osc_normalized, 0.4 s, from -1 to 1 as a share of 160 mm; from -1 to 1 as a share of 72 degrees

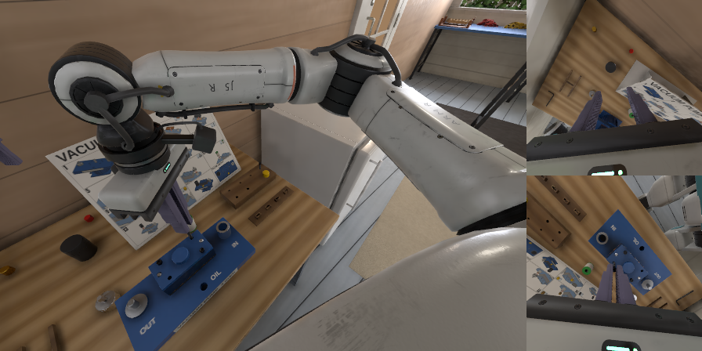R 381 26 982, 0 0 -100, -86 51 0, 8. L 540 282 1087, 0 0 -100, 91 -41 0, 54. Base. Camera 143 -34 1311, 63 -29 -72, -42 -91 0

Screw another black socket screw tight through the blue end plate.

[0.004, 0.000, -0.059, 0.000, 0.000, 0.000, 0.99, 0.000, 0.000, 0.000, 0.000, 0.000, 0.000, 0.15, 0.000, 0.000, 0.000]
